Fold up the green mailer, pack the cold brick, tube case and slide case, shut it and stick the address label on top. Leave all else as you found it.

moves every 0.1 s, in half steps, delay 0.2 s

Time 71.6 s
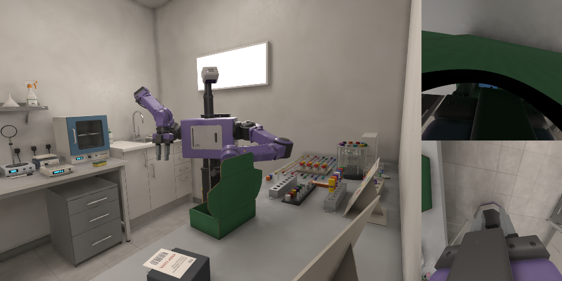C508 R438562531495599484405500531034e398479605 L521605479503600498432500427063e587554530

R499446498e500446500 L500446500e500446500
R500448500e499446498 L500448500e500446500
R500444500e500446500 L500444500e500444500
R501448502e500446500 L500448500e500446500
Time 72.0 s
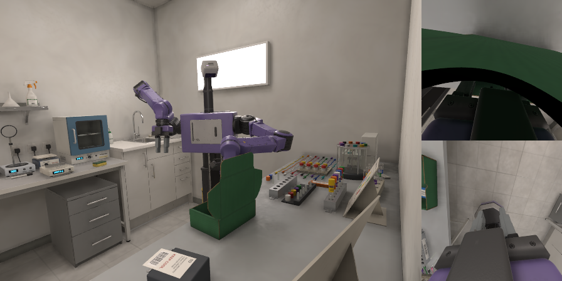C508 R438553531495599484405500531034e398470606 L521596479503600498432500427063e587544530

R500448500e500446500 L498448501e500448500
R500448500e500446500 L500448500e500448500
R500448500e500446500 L500446500e500448500
R500446500e500446500 L500446500e501446502
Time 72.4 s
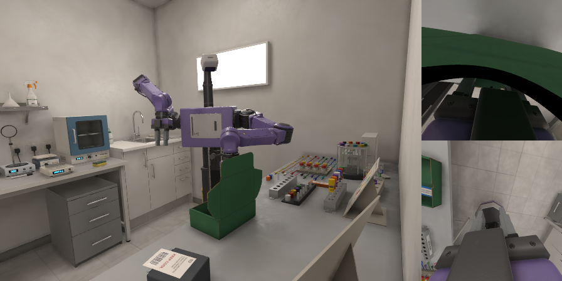C508 R438544531495599484405500531034e398462606 L521587479503600498432500427063e587536530

R500446500e500446500 L500446500e501446502
R500452500e499448498 L500452500e501448502
R500462500e498452494 L500462500e501456502
hold
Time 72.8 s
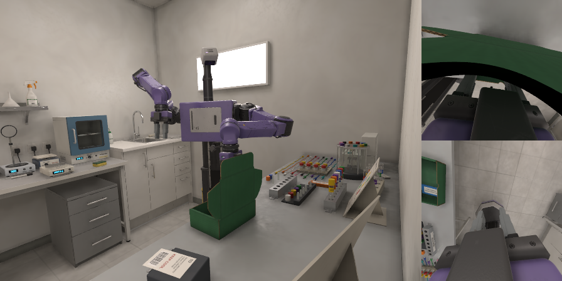C508 R438535531495599484405500531034e398453606 L521578479503600498432500427063e587527530

hold
hold
hold
hold
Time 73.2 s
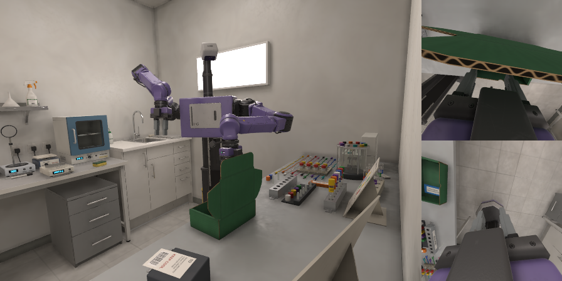C508 R438532531495599484405500531034e398447605 L521575479503600498432500427063e587521530

L499496503
L492496506501502502500
L476496515503504503500
L453494528507508506500e485484489
L433492546509512507500e475472482
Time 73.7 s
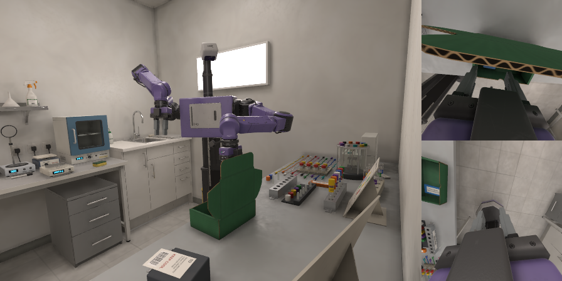C508 R438532531495599484405500531034e398447605 L520574480502600498431500427063e587521530

L416490564514514507500e467466479
L404488582516518506500e457456475
L402488598519518505500e450446473
L409490612522518501500e441430473
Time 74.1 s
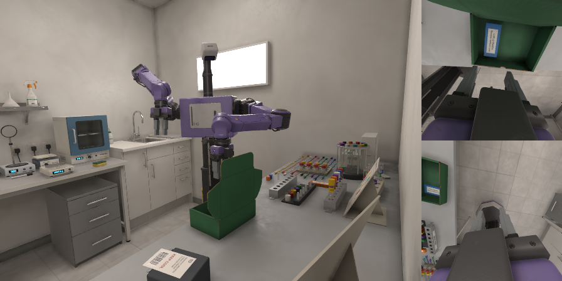C508 R438532531495599484405500531034e398447605 L509573487499600503427501432063e583518528

Re499498498 L423492621526514495500e438418476
L444496626528510488500e434408482
L470500624526502480500e431396490
L497502612523494473500e431384501
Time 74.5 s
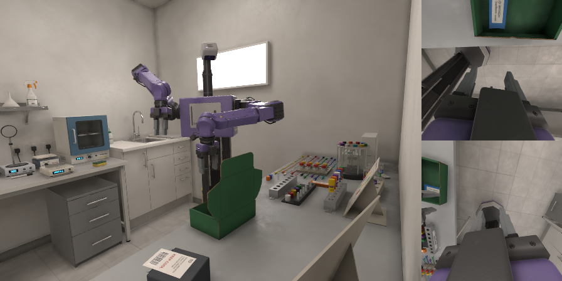C508 R438532531495599484405500531034e398446604 L494572505500599516421509440063e574508524

L526504591519482468500e432374514
L552502567513468464500e436368527
L573498539505456461500e442366542
L587492511496444460500e445368554
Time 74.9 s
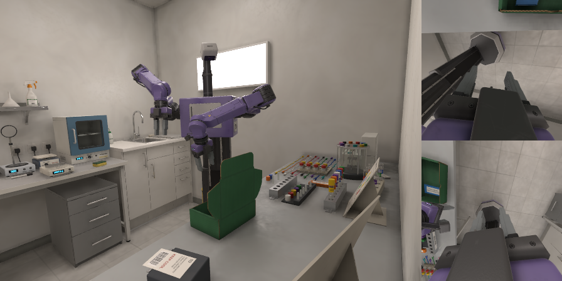C508 R438532531495599484405500531034e398447605 L493572523513595529426528439063e563490523

L597482483489432463500e448372567
L602468459480424467500e453378579
L602456439471418473500e460388586
L601442425464416481500e465398593
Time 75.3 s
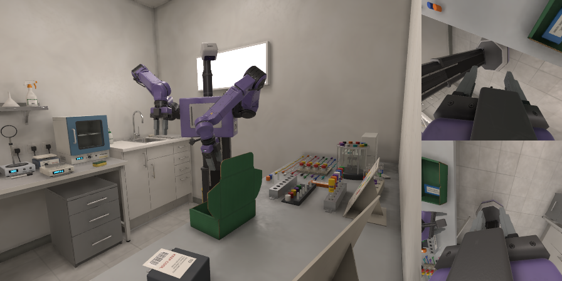C508 R438532531495599484405500531034e398447605 L507571525523591533456540420063e554468530

L598432419460418487500e470412593
L593424417457422492500e474424593
L587420422456428495500e476438588
L578422428460436497500e481450579
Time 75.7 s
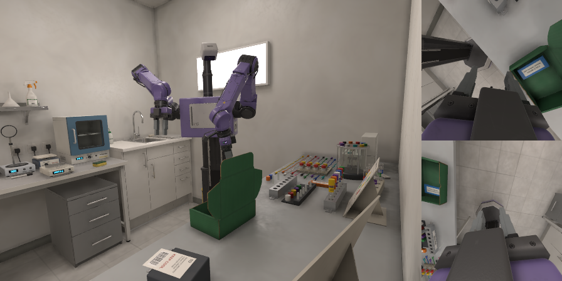C508 R438532531495599484405500531034e398447605 L525560512518595523508522403063e547448548

L568428439463446500500e483462568
L555438451470458502500e487472556
L540452466477470501500e491480541
L524470479486482502500e494488526
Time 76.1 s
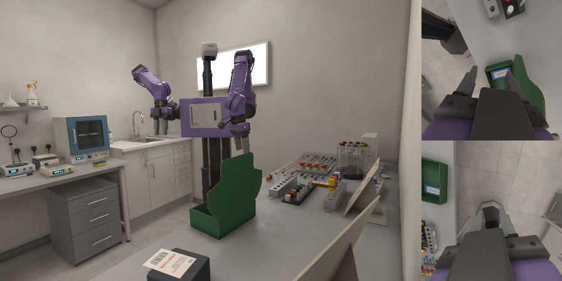C508 R438532531495599484405500531034e398447605 L536550502514599509537504407063e545442558

L511484491
L505494496
hold
hold
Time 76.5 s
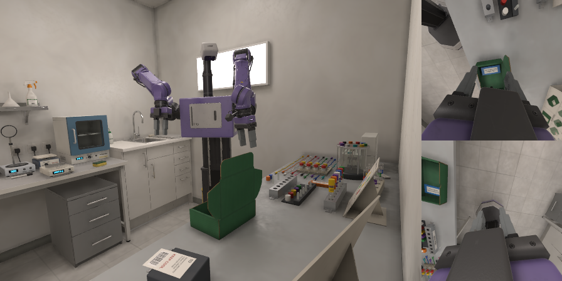C508 R438532531495599484405500531034e398447605 L540544499512599502547496412063e544439563

hold
B499500499
B495500495
B488500489
R500498504 B479500480
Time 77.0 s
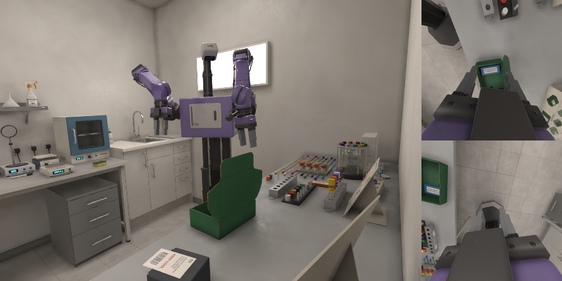C508 R438532531495599484405500531034e398447605 L540544499512599502547496412063e544439564

B471501473
R500496511 L499496509 B464501465
B457502460
R500498504 B451502454
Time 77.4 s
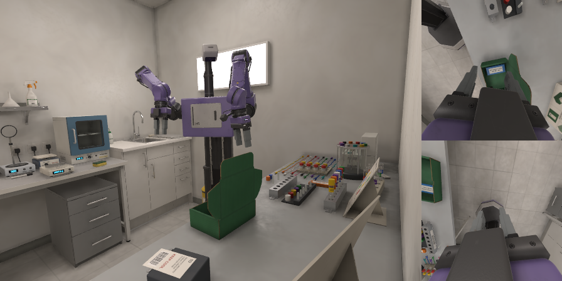C508 R435532544494599485407500537034e399447618 L535545505512599502541497409063e543439569

B445503449
L501498502 B440503446
R502498504 B436503442
L502498504 B433504438
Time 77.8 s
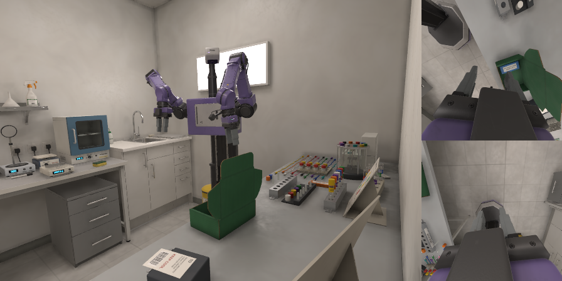C508 R430532575492599486413500550034e405447651 L524545522513599500528497404063e541439583

B430504434
B428504434
B427504434
B428505433
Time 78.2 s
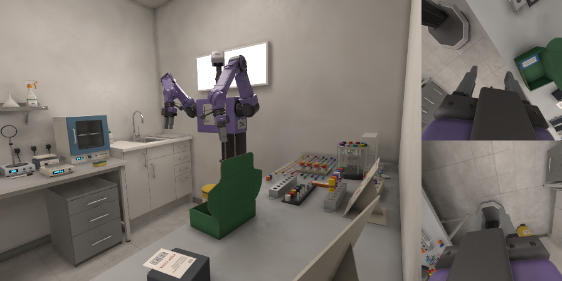C508 R432532617490599487424500565034e422447695 L514544547512599498509496401063e542439603

B429505434
B431504437
B433504441
B437504443
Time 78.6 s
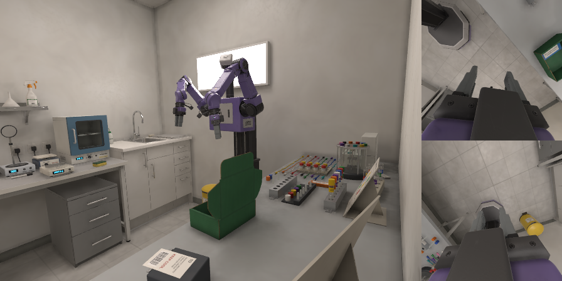C508 R443532659487599490439500579034e448447738 L509544575512599495489496401063e548439624

B442504447
B448503453
B453502459
B460502464
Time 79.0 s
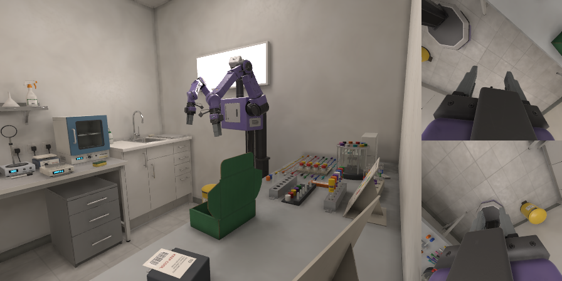C508 R459532693485599492453500588034e478447771 L510544599510599493472496404063e556439641

B467502469
L498502496 B474501477
R497502497 B482501486
R498502494 L500502496 B490501492
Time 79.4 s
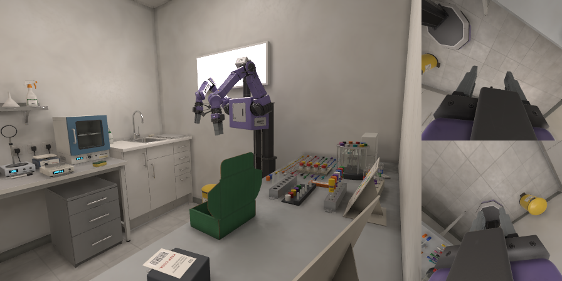C508 R472532713485599493462500593034e500447789 L512544614510599492462496407063e563439651

B497501497
B500501504
B500501510
B499501517
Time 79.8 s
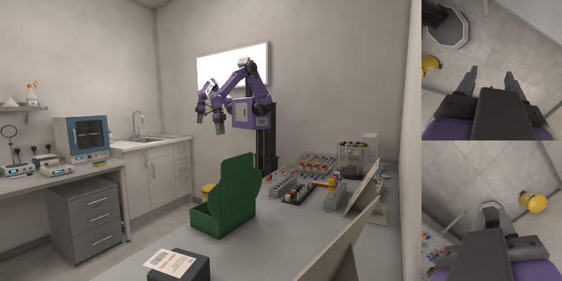C508 R475532715484599494464500593034e507447793 L515544616509599492461496408063e567439654

L503498501 B498501525
L504498500 B497501534
R503498497 L503500497500498500500 B496501541
B496501547
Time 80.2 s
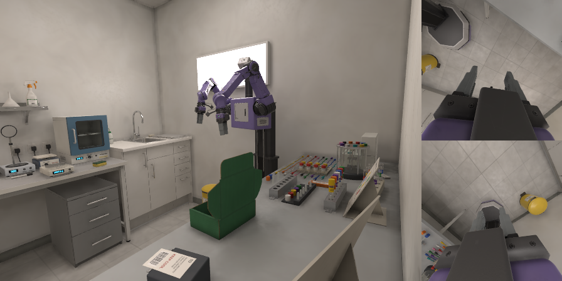C508 R476532709485599493458500591034e504447789 L521544612510599493467496406063e570439653

B496501553
B496501558
B495501563
L503500501 B494501568
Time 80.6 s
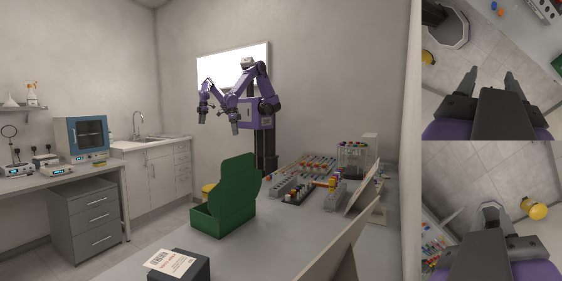C508 R481532693486599491446500584034e498447778 L540544604511599494481496402063e582439652

R502500499 B494501574
B494501578
L502500499 B493500581
B493500584
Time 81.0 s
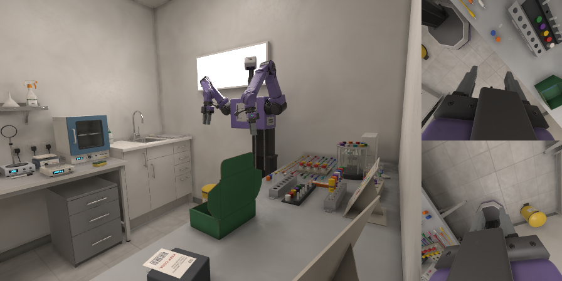C508 R492532674488599488430500571034e492447760 L568544598512599497501496400063e598439653

L503498501 B493500587
B493500588
B492500589
B492501590
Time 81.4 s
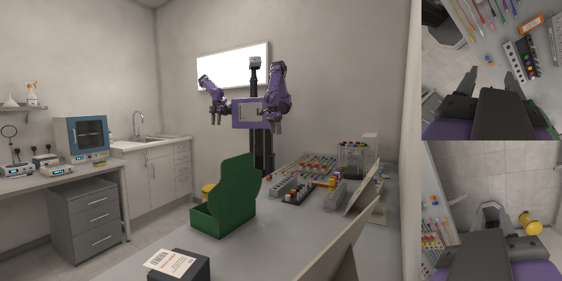C508 R510532653491599486415500552034e489447737 L602544598513599500525496403063e618439659

B492501590
B493501589
B493501588
B493501586
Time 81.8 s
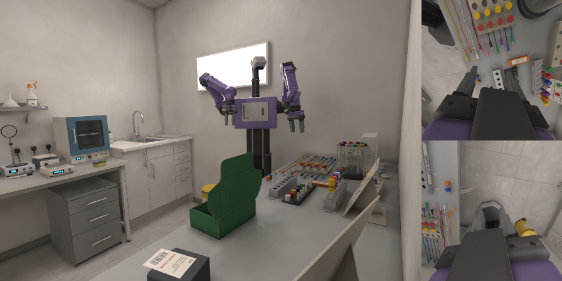C508 R534532637495599484404500529034e492447713 L637544607512599503549496413063e637439670

B493501583
B493501580
B493501576
B493501573
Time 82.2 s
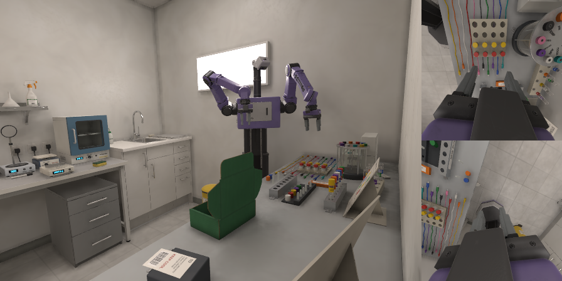C508 R559532628499599484400500505034e501447691 L667544623511599506568497427063e652439685

B494501568
L497500499 B495501563
B495501556
B495501549
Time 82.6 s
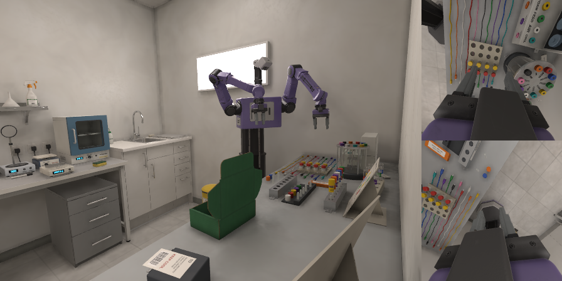C508 R582532625502599484401500485034e512447675 L688544642510599508582496442063e661439700

B496501543
B496501537
R497500499 B497502529
R497500499 L499500498 B497502522
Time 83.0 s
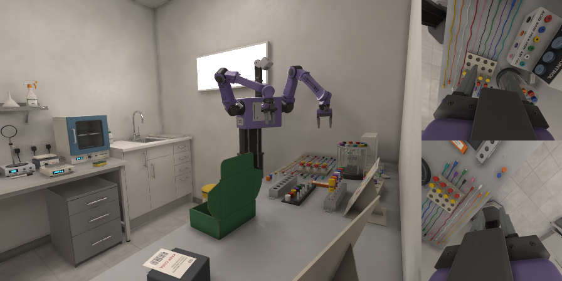C508 R598532626505599484404500471034e522447665 L700544658509599509589496454063e666439711

B498502514
R496500500 L497500497 B498502506
hold
hold
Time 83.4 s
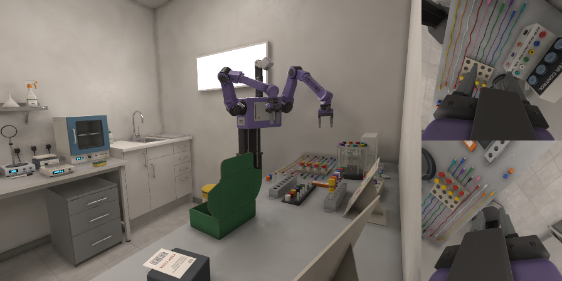C508 R604532627506599485406500466034e527447661 L705544664508599510592496460063e667439717

hold
hold
hold
B501500500
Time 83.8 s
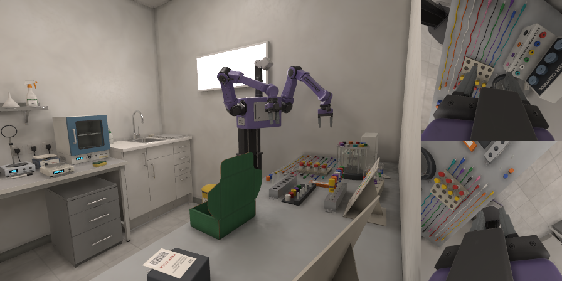C508 R604532627506599485406500466034e527447661 L704544664508599510592496460063e667439717

B508500499
B520500497
B534500491
B545499484
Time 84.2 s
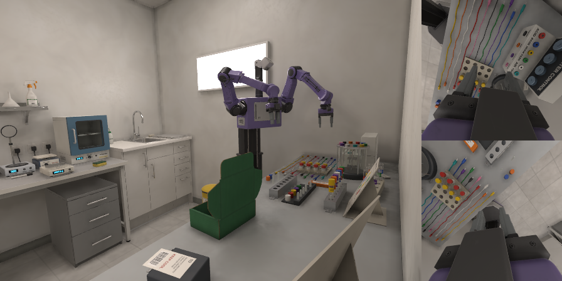C508 R605531626506599484406500465034e528447659 L706544664508599509592496461063e668439717

B554498482
B560498482
B563497484
B562497486
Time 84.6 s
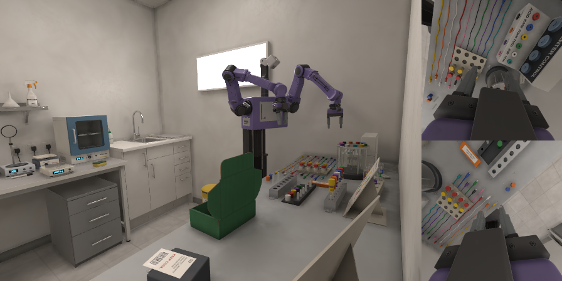C508 R612532606506599484406500466034e534447643 L713545643508599509591496460063e675439700

B558497489
B550497492
B540497494
B527498498
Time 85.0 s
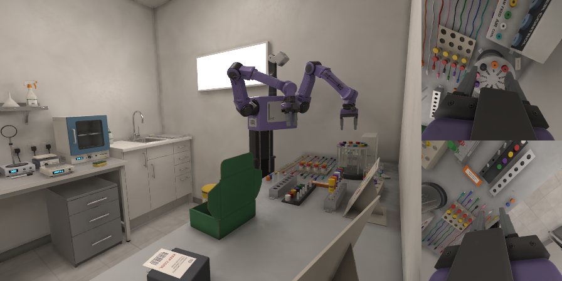C508 R618532581505599485405500469034e541447621 L720545615508599510590497457063e683439673

B514498502
hold
hold
hold
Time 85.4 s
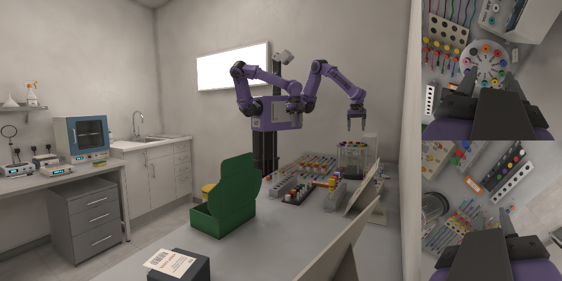C508 R620532571505599485405500470034e544447610 L722545604508599510590497456063e687439660

hold
hold
hold
hold
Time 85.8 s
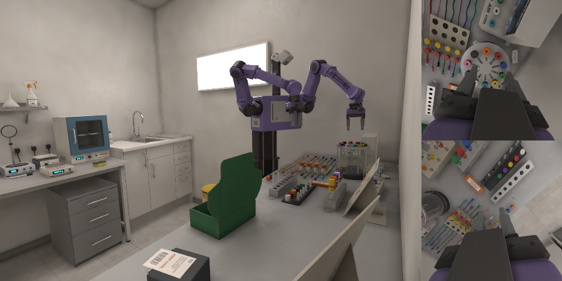C508 R620532573505599484405500470034e545447610 L722544606509599509590496456063e687439660

hold
R521540493500490500504 L544502486498498501500 B500500500
R542582482501478502508 L587504465497496499500
R561616474503470501500e573544426 L624508450496494500500
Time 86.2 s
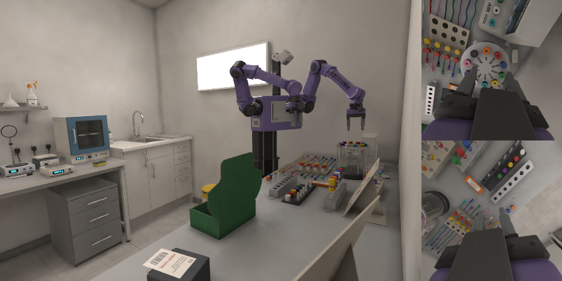C508 R620532573505599484405500470034e545447610 L722544606509599509590496456063e687439660

R570626470503466501504e578556422 L639512443496494500497
R571628472503466501500e578568423 L638520446
R566628476500466500504e581574429 L626528453496496500500
R564626477500466500500e581582435 L598554465
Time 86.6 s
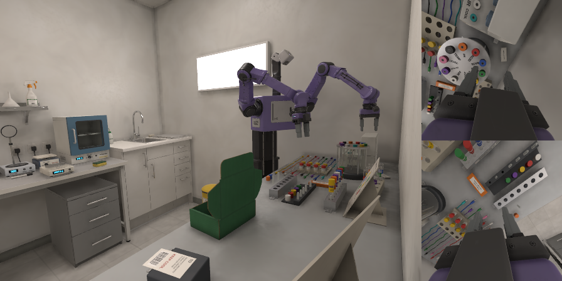C508 R629550568506599487411499455046e555452600 L741546598508599507591496459060e697444655

R564628477502466499504e577590441 L570580475
R567628474502466499500e576598448 L539604485497498499500
R567630474502466499504e573606456 L518616492
R565628475500466500500e570612464 L505620496
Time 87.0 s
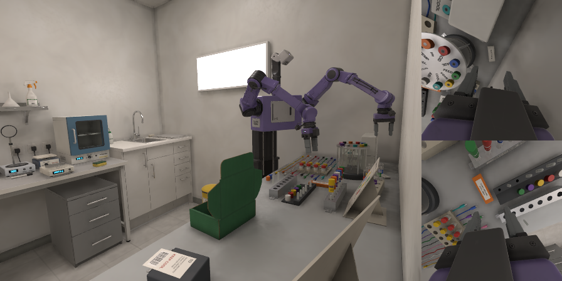C508 R640570565508599489421499439054e568465589 L757555593507600506592496460060e709455647

R562626476500468500500 L499620498499500498500
R551622481500474500500 L498618501
R535614485500482500500 L498620501
R520582491 L500620500
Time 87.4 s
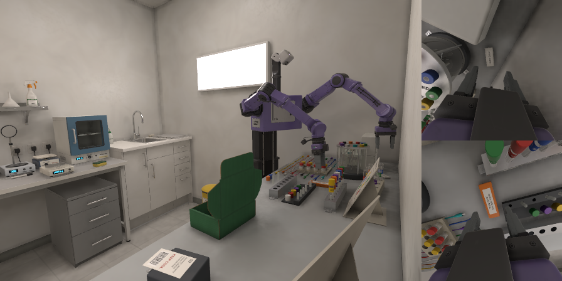C508 R650591560509599492434500425058e580483583 L759574592508600506592495461060e714465641

L500620500
R502516499499498498500 L500618500
L499612503e518584481
L498580501
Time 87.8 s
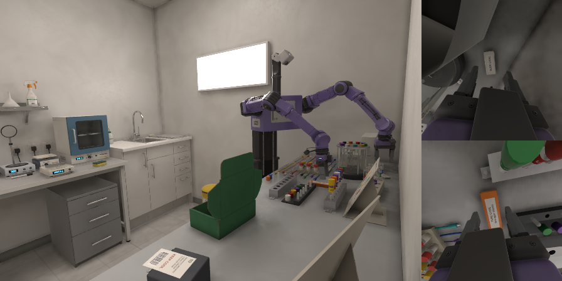C508 R654604559509599492438500421058e587495582 L759594592508599506592495461060e716478635

R500500500 L498544501
hold
hold
hold
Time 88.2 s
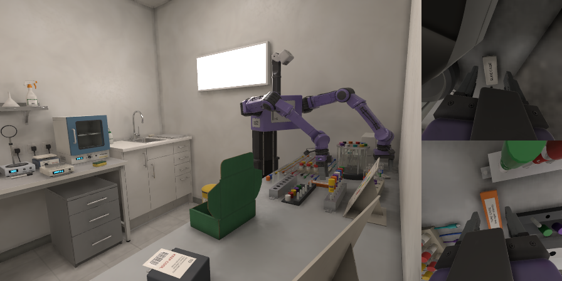C508 R654604559510599492439500421058e587496582 L759607592508599506592495461060e719489632

hold
R504508498 L499506503500498500500
R506520500 L498514505500496500500
R506540500e511538500 L500524504
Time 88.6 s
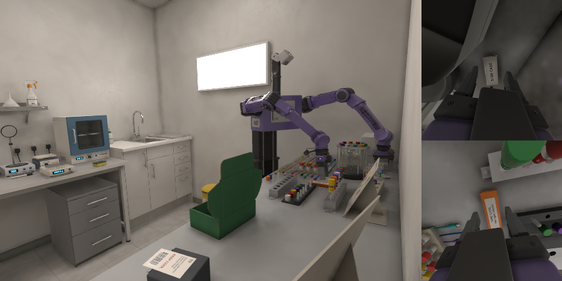C508 R654604559510599492439500421058e587496582 L758607592508599506592495461060e719490632

R504554498 L501532502
R500552500 L502536499500498500500
R500540500 L502534499
R500524500 L502522499
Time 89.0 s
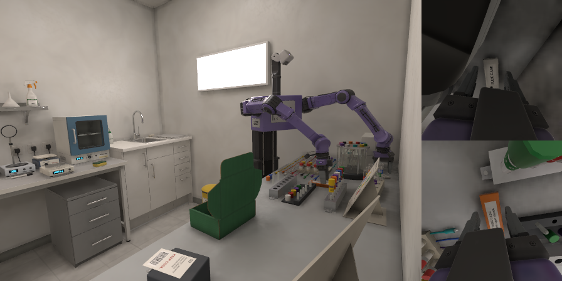C508 R655610559509599493439500421058e588501582 L758611592508599506593495462060e719492632

L501512502
hold
hold
hold
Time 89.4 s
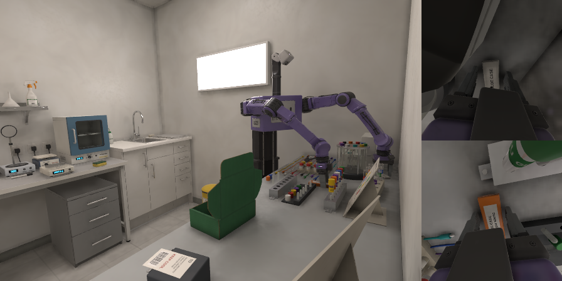C508 R655615559510599492438500421058e590504582 L759615592508599506593495463060e719496631

R500500500500500500479 L500500500500500500469
hold
hold
hold
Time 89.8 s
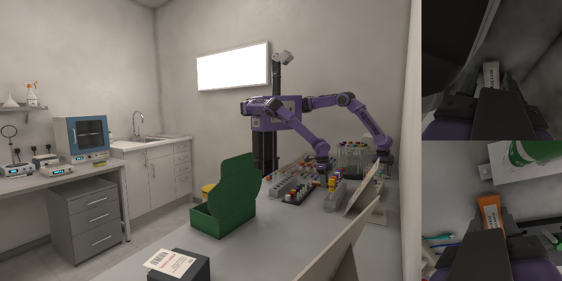C508 R655615559510599492438500421041e590505582 L759615592508599506593495463040e719496631

hold
R500500500500500500494 L500500500500500500494
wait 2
R493460505 L500468500
R483422511500502500500 L500434500
R461394521500510500500e450396495 L500398500
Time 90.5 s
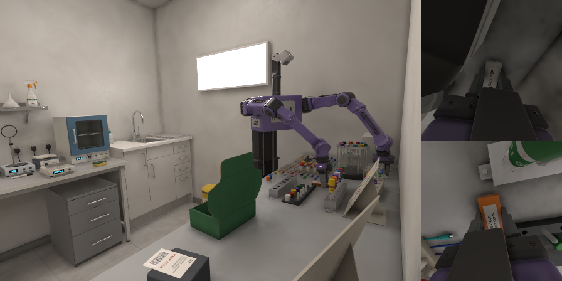C508 R655615559510599492438500421042e590505582 L759615592508600506593495463033e719496631

R436390538500518500500e440384502 L497378503
R418392548500526500500e429378511 L497368503
R408396554501528502500 L498366501
R404398556503530501500 L498366501
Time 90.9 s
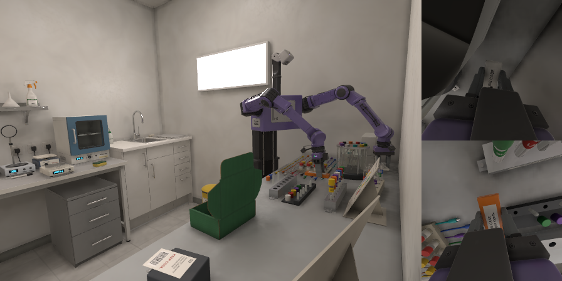C508 R648599563510599491434500425041e584491582 L759599592508600506593494463033e718485633

R402400556503532501500 L500364500
R401400559503532501500e413396552 L501364502e482420545
R407406557501530502500e413408556 L499362503
R431434542501522502500e436438544 L496364502500502500500
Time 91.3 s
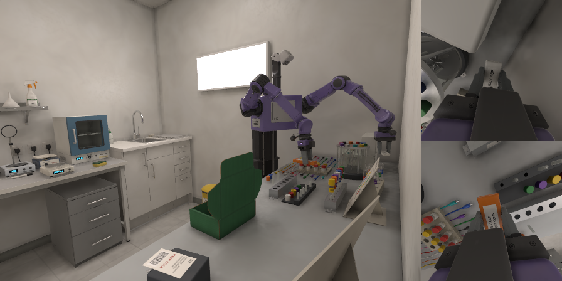C508 R633582571508599490422500437041e571471586 L759577592508600506593495463033e715469638

R463464524 L488368503500510500500
L463388505503532501500
L437412505503556503500
L411438510504576505500
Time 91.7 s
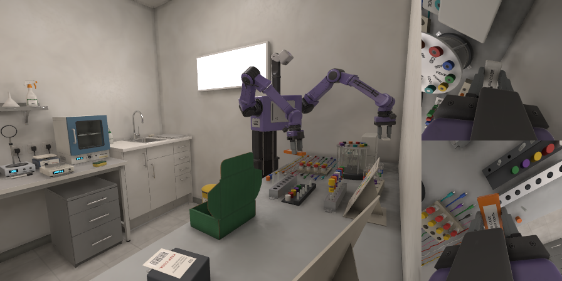C508 R623572578507599489415500447041e560459594 L757555593508600505592494460033e711457646

L396456511504586505500
L391466514504592505500e483458557
L388472513504594505500e491464556
L390476512502594506500
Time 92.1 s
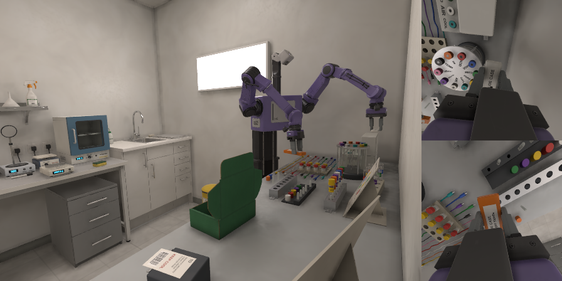C508 R623572577506599489415500447041e560458594 L743544594509600503568497427033e705447655

L390476512502594506500
R500500500 L388476513502594506500
L386474513504594505500e507486543
L386474513504594505500
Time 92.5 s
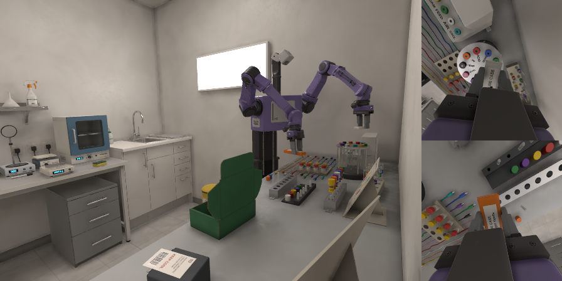C508 R623572577506599489415500447041e560458594 L726540596507600501522499402033e704442664

L394476512504588505500
L423482509502564504500
L458490505502536504500
hold
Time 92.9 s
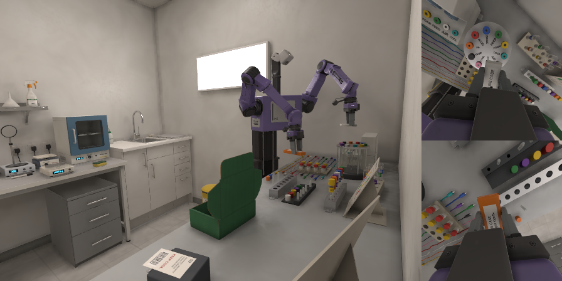C508 R622572578506599489415500447041e560458594 L708536598506600499471501404033e704439671

L496500500
hold
hold
hold
